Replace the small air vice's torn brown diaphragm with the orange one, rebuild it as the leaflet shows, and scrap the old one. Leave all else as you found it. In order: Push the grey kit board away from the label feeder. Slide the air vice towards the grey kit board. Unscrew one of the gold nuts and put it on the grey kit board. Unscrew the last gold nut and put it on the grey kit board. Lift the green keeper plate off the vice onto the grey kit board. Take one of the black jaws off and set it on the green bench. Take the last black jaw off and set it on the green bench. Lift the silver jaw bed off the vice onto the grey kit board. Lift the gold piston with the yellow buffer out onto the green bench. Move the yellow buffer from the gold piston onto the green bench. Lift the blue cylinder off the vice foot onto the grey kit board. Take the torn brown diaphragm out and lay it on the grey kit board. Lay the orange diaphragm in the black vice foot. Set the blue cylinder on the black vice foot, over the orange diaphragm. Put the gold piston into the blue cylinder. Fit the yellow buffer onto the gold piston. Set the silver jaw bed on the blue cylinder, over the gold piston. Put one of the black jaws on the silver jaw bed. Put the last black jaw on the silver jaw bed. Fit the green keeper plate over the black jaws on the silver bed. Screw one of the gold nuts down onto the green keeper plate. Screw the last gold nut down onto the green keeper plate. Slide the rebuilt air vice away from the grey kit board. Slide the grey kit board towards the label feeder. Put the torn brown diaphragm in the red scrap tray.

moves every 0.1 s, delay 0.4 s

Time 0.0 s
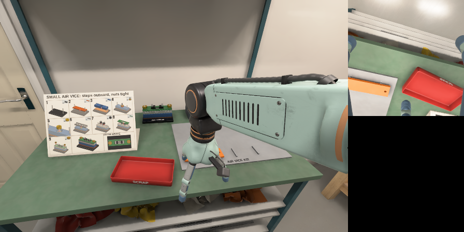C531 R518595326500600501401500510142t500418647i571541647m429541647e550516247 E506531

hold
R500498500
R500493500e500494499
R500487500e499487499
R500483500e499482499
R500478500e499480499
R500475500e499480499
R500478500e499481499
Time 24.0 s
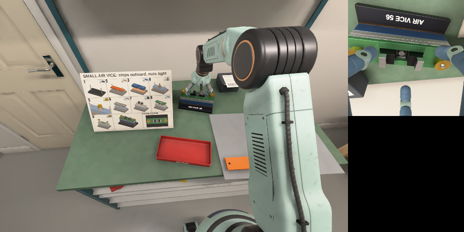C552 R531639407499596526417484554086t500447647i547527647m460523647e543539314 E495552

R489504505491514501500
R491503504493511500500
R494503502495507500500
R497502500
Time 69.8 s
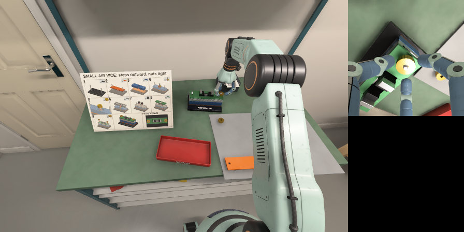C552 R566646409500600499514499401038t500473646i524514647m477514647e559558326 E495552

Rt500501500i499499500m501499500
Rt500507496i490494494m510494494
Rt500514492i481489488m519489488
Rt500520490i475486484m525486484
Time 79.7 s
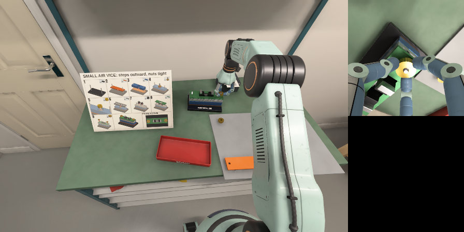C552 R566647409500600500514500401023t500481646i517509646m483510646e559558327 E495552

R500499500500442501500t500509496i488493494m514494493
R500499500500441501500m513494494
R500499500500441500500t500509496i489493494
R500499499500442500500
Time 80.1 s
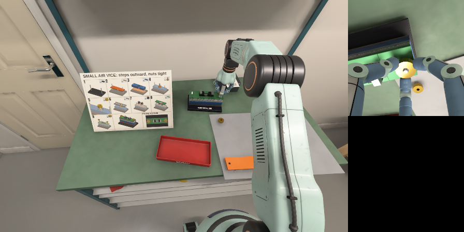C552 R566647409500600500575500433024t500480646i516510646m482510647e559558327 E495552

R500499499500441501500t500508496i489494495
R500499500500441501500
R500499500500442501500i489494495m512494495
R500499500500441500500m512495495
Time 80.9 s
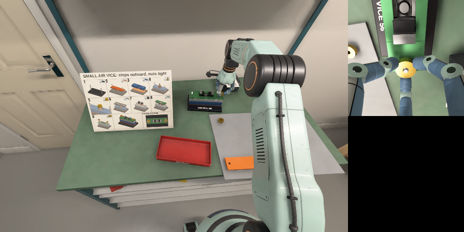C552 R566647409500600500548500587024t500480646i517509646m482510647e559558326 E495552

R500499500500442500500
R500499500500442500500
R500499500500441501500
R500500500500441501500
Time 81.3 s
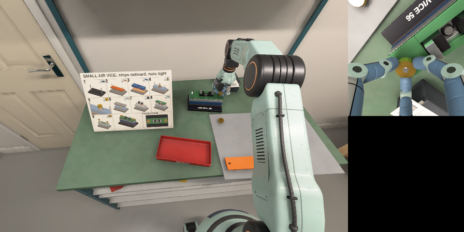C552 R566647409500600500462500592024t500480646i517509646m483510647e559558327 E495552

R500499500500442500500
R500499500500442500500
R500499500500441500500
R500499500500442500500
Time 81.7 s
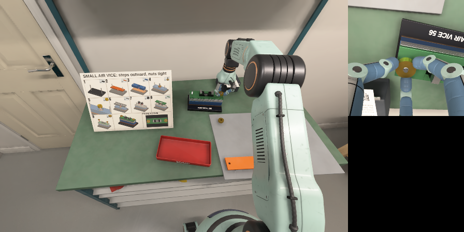C552 R566647409500600500404500528024t500480646i517509647m483510647e559558327 E495552

R500499500500442501500
R500499500500446501500t500506498i492495496m508496496
R500500500500467500500t500502499i497498499m503499499
R500499500500493500500t500499500i501501500m499501500
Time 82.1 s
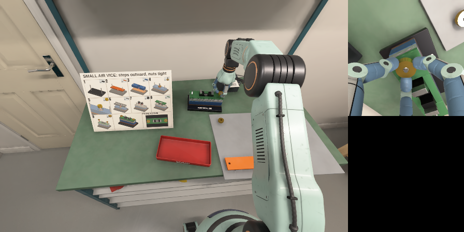C552 R566647409500600500418500442024t500480646i517509647m483510647e559558326 E495552

R500499500500523500500t500497500i503502500m498502500
R500499500500546499500t500497500i503502500m497502500
R500498500500556499500
R500498500500559499500i502501500m498501500
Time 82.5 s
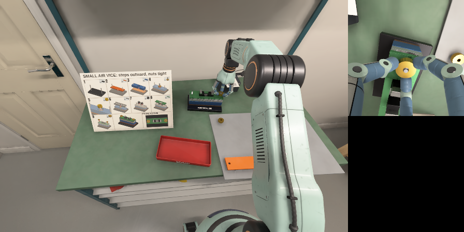C552 R566646409500600500467500406026t500479646i518510647m482511647e559558327 E495552

R500498500500558500500i501501500m499500500
R500499500500559500500t500499500
R500499500500559499500
R500500500500559499500
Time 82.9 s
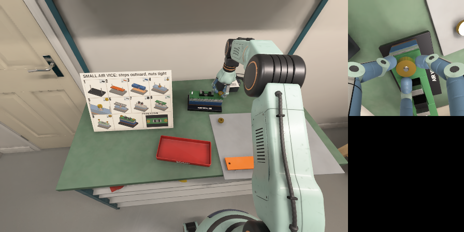C552 R566646409500600500415500448032t500476646i521512647m479513647e559558326 E495552

R500500500500558500500
R500500500500558500500
R500500500500559499500
R500500500500559499500
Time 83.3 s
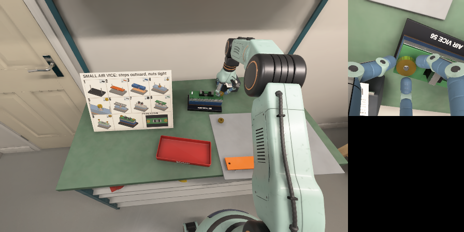C552 R566645409500600500406500535034t500475646i522512647m478513647e559557326 E495552

R500500500500558500500
R500500500500559500500
R500500500500559499500
R500500500500558499500
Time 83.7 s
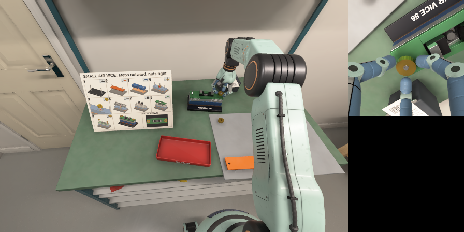C552 R566645409501600500469500595034t500475646i522512647m478513647e559557326 E495552

R500500500501558500500
R500500500501558500500
R500500500500558500500
R500500500500559499500
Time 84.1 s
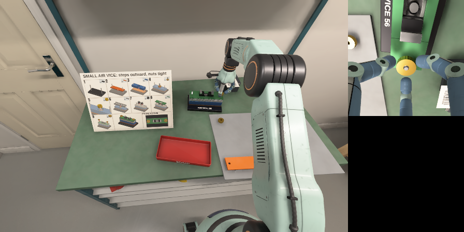C552 R566645409501600500555500584034t500475646i522512647m478513647e559558326 E495552

R500500500500559499500
R500501500500559500500
R500502500500559500500
R500502500500558499500t500504501i495497500m505497500
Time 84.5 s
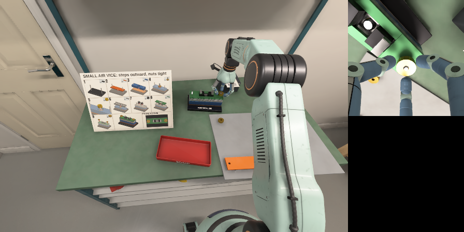C552 R566645409500600500600500510034t500475646i522512647m478513647e559557326 E495552

R500502500500558499500
R500502500500554499500t500505500i495497500m505497500
R500501500500534500500i499500499m501499499
R500500500500512500500t500504498i495498497m505496497
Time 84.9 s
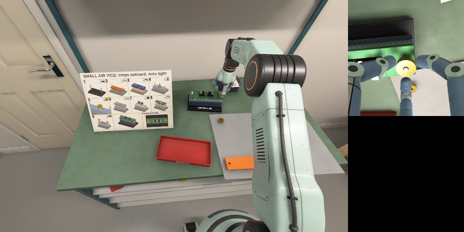C552 R566646409500600500570500428034t500475646i522512647m479513647e559558326 E495552

Rt500507497i490496495m509494495
Rt500509496i487494494m512492494
R500499500500496500500
R500499500500475500500
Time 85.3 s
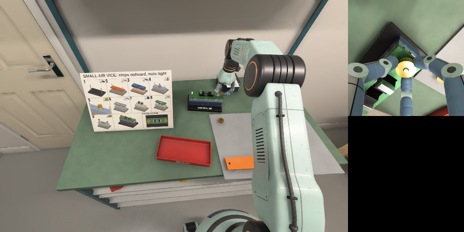C552 R566646409500600500514500401027t500479647i519510647m482511647e559558327 E495552

R500499500500453500500
R500499500500444501500i490494495
R500499500500441501500
R500499500500441501500
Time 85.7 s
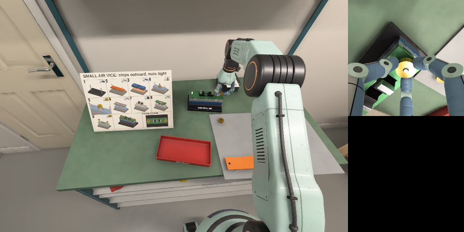C552 R566647409500600500521500402024t500480646i517510646m482510646e559558327 E495552

R500499500500442500500
R500499500500441500500
R500499500500441501500i490493495m513495494
R500499500500441501500
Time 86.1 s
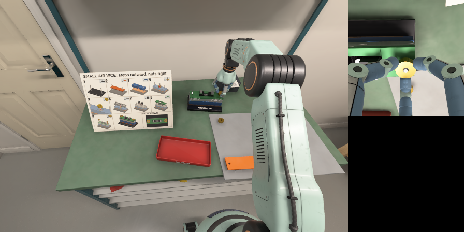C552 R566647409500600500587500451024t500480646i517510646m482510646e559558326 E495552

R500499500500441501500
R500499500500441500500
R500499500500441500500
R500499500500441501500
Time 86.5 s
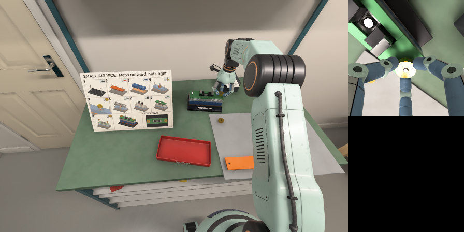C552 R566646409500600500593500538024t500480646i517510646m482510646e559558326 E495552

R500499500500441501500
R500499500500441500500
R500499500500442500500
R500499500500441500500
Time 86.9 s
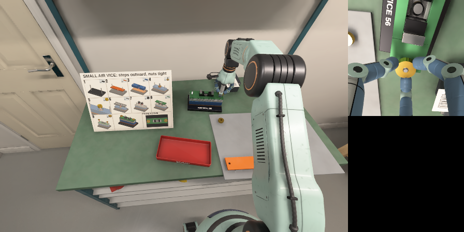C552 R566646409500600500528500596024t500480646i517509646m483510646e559558326 E495552

R500499500500441500500
R500499500500441500500
R500499500500441500500
R500499500500442500500
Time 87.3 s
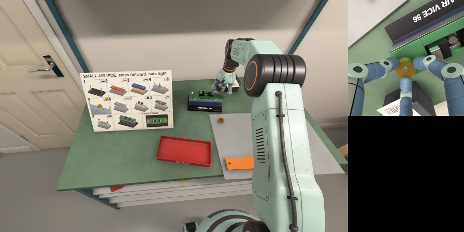C552 R566646409500600500443500582024t500480646i517509646m483510646e559558326 E495552

R500499500499442500500
R500499500499441501500
R500499500500441501500
R500499500501442501500
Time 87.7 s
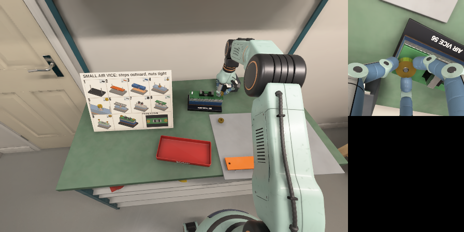C552 R566646409500600501400500506024t500480646i518509646m483510646e559558326 E495552

R500499500500446500500t500507497i492495496m508495496
R500499500500467500500t500502499i497498499m503498499
R500499500500493500500t500499500i501500500m499501500
R500499500500523500500t500497500i503501500m497502500
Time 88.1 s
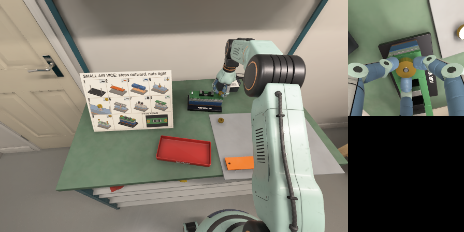C552 R566646409500600500433500426024t500480646i518510646m483510646e559558327 E495552

R500498500500546500500t500496500i503502500
R500498500500556499500m498501500
R500499500500559499500
R500499500500559500500i501501500m499500500
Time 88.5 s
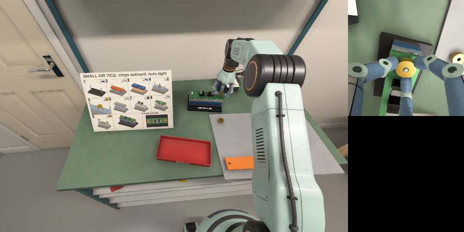C552 R566646409500600500461500408027t500478647i519510647m482511647e559558326 E495552

R500498500500558500500m499500500
R500499500500558499500m499500500
R500500500500559499500
R500500500500559500500m499500500
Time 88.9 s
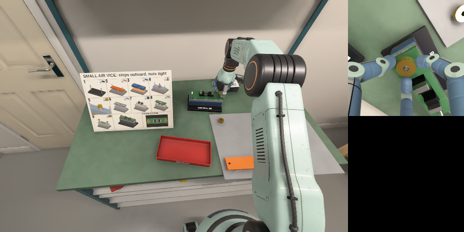C552 R566645409500600500405500469033t500475647i521512647m480513647e559557326 E495552

R500500500500558500500
R500500500500558500500
R500500500500558500500
R500500500500558499500
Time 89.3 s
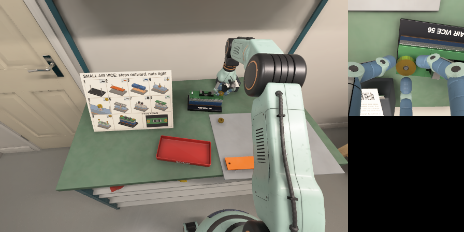C552 R566645409500600500416500555034t500475647i522512647m479512647e559557326 E495552

R500500500500559499500
R500500500500559500500
R500500500500559500500
R501500500500559499500
